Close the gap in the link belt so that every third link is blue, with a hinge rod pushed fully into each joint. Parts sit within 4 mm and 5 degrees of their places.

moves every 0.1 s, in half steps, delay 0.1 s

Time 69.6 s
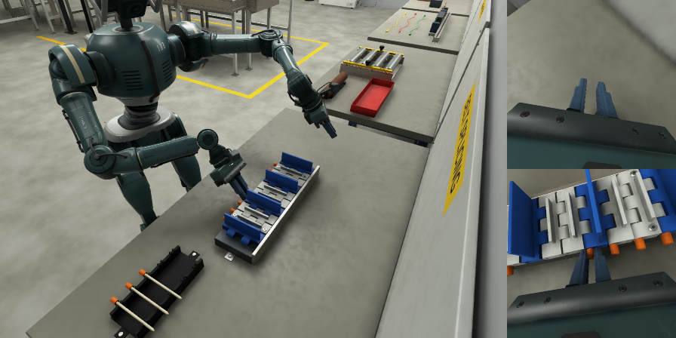C539 R498671423555576465447500415011e396637424 L573644476561579497496499400018e519590549

hold
R505500495
R502500498498500498510
R500500498498500498509
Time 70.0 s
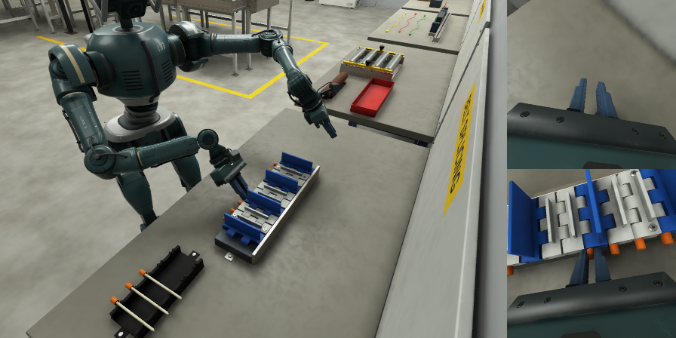C539 R498671423555576465447500415011e396637424 L573644476561579497496499400018e519590549

hold
hold
hold
R496492503
R488478504
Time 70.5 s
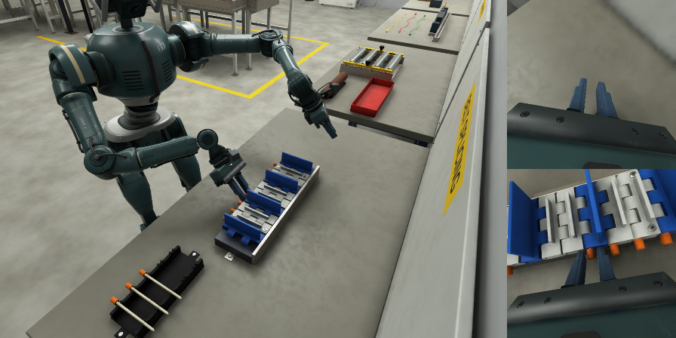C539 R498671423555576465447499415020e396637424 L573644476561579497496500400018e519590549

R472460504
R455450499500500500507
R441462471
R434484441
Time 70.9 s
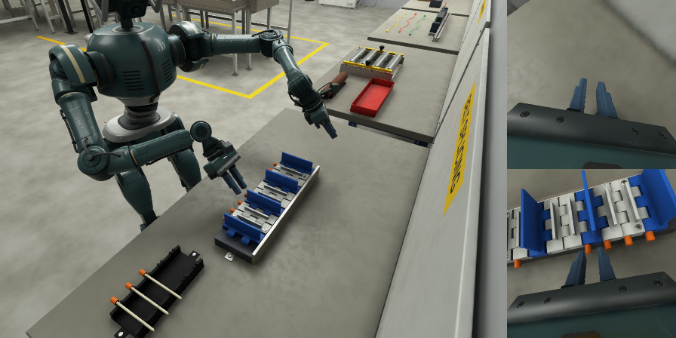C539 R492664423555575464447499415023e392636421 L573645476561579497496499400018e519590549

R430498426
R429498422
R429500422
R430500424
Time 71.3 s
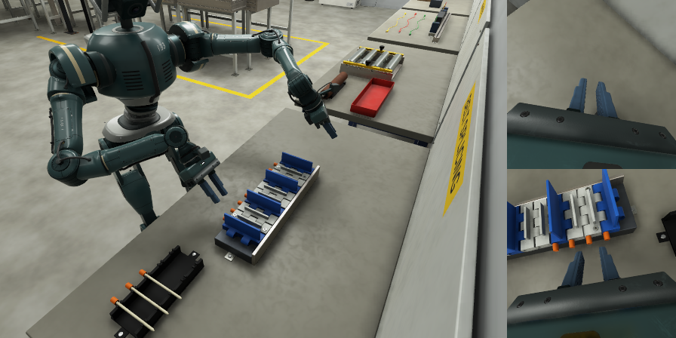C539 R477661409555575465447499415027e375634413 L573645476561579497496499400018e519590549

R430500424e416476479
R430500426500498500500
R430500424
R429502422
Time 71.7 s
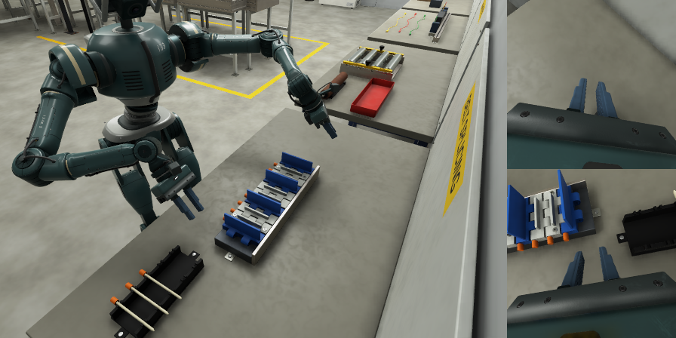C539 R461661393556575465447499415027e357629409 L573645476561579497496499400018e519590549

R431500422
R432500423
R430500424
R432502425
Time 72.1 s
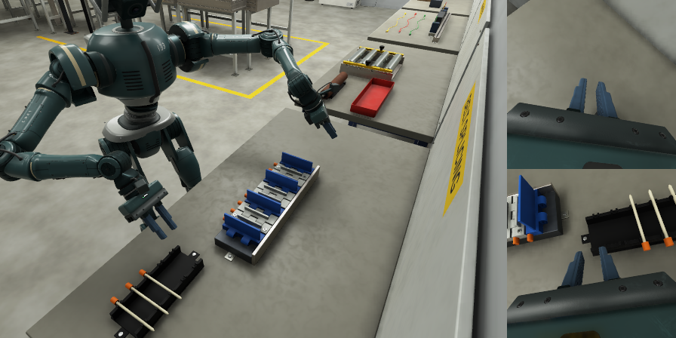C539 R445661377556575465447500415027e342624409 L573645476561579497496499400018e519590549

R436504429
R448508439502500500500
R469512458
R488516476
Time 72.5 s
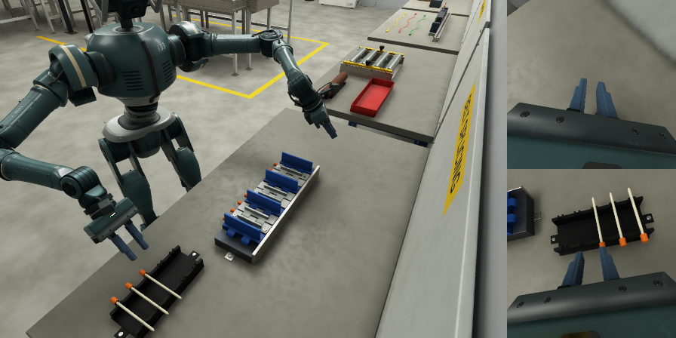C539 R431661362556575465447500415027e333620410 L573644476561579497496499400018e519590549

hold
R500504498
hold
hold
R504510499
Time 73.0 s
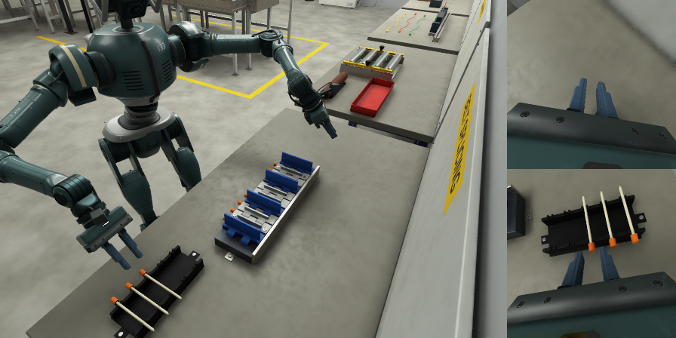C539 R430663358556575465447500415027e333620410 L573645476561579497496500400018e519590549

R508520497
R511530494500502500500
R511530492
R509528495e514508498
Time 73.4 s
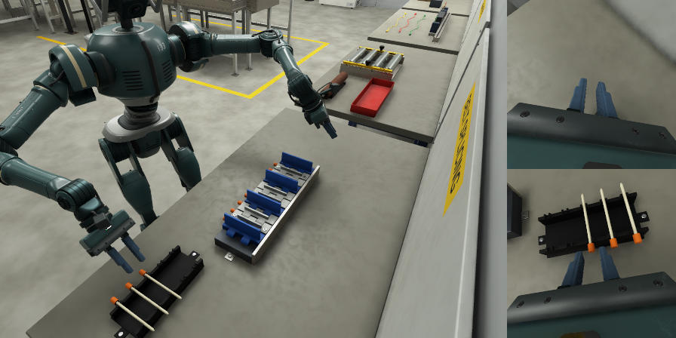C539 R431667357556575465447500415027e334622410 L573645476561579497496500400018e519590549

R507520495e510502497
R506510497
hold
hold
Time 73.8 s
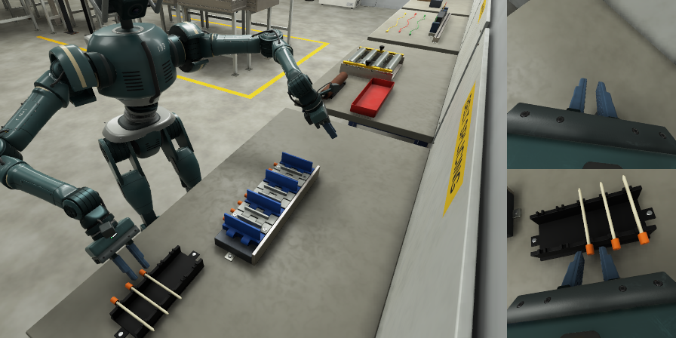C539 R433672356555575465446500416027e337623410 L573645476561579497496500400018e519590549

R500500500500500500473
hold
hold
hold
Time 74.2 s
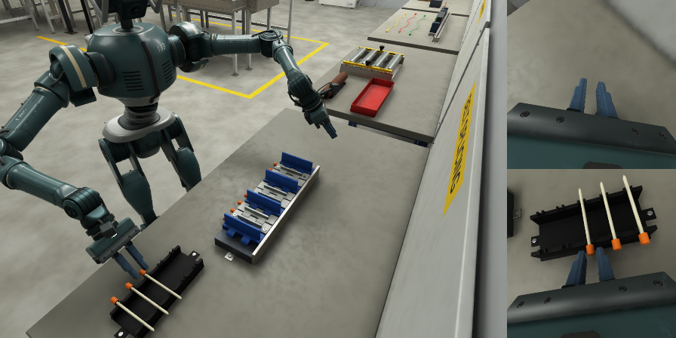C539 R433672356555575465446500416014e337623410 L573645476561579497496500400018e519590549

hold
hold
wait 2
R500486500
R501472504
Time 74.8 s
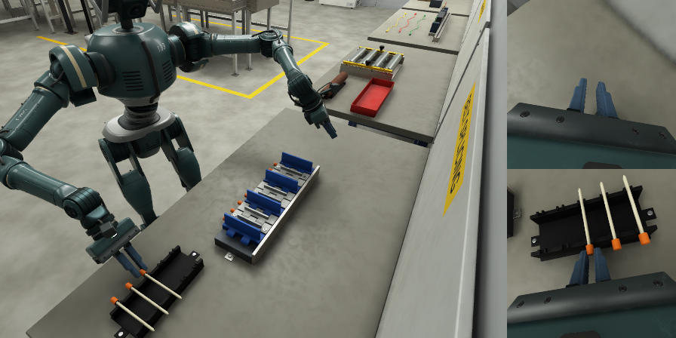C539 R433672356555576465446500416011e337623410 L573645476561579497496500400018e519590549

R504460524
R507458547
R513472575
R519490598
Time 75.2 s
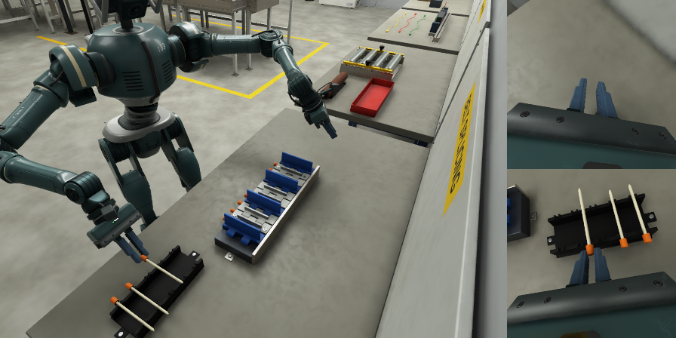C539 R434663364556575465446500416011e335621410 L573645476561579497496500400018e519590549

R520500606
R520500606
R523502608
R524500606
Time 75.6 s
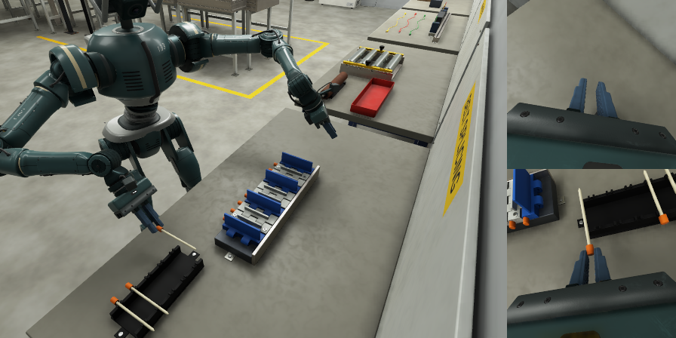C539 R439663387555575465446500416011e334623411 L573645476561579497496500400018e519590549

R532500604
R541500599
R551500597e578540504
R559500592e588538509
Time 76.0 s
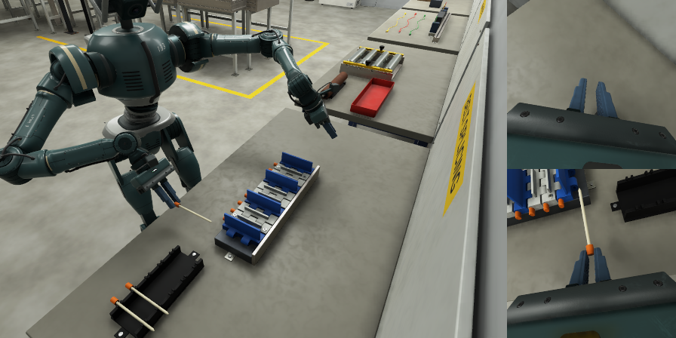C539 R447664409555576465447500415011e343631411 L573645476561579497496500400018e519590549

R563500592e597538515
R563502592
R560500590
R560500590
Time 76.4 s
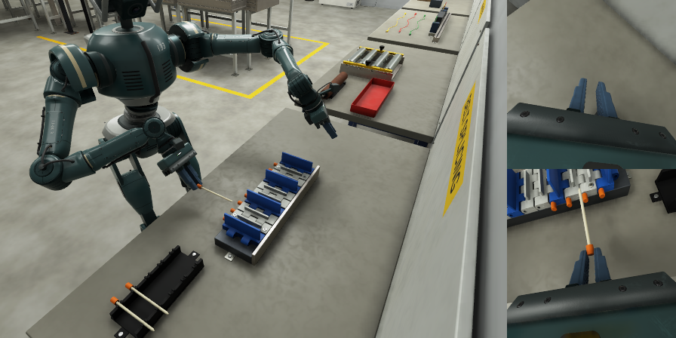C539 R461664429555576465447500415011e364639414 L573645476561579497496500400018e519590549

R557500584e594508530
R552502575e585480515
R540506551e563468502
R525510529e538472498
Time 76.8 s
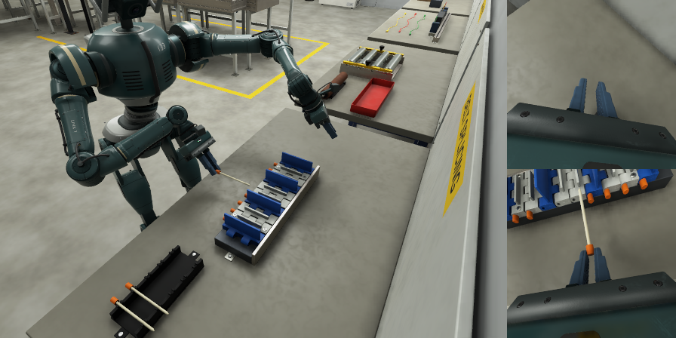C539 R474664446555576465447500415011e384640420 L573645476561579498497500400018e519590549

R510506513e516486498
R503502504e504496499
Re500498498
hold
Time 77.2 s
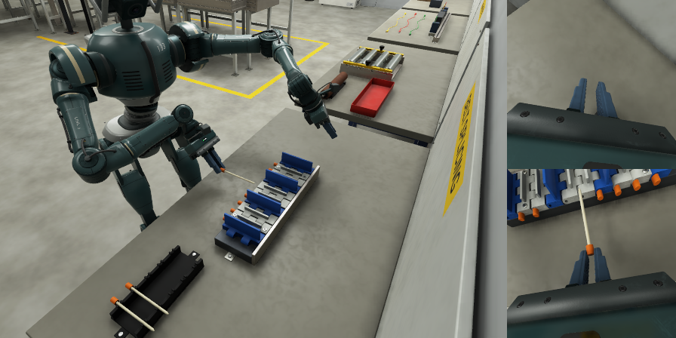C539 R476665448555576465447500415011e390637420 L573645476561579497496500400018e519590549

R500502500
R500510500
R500522500
R502528498
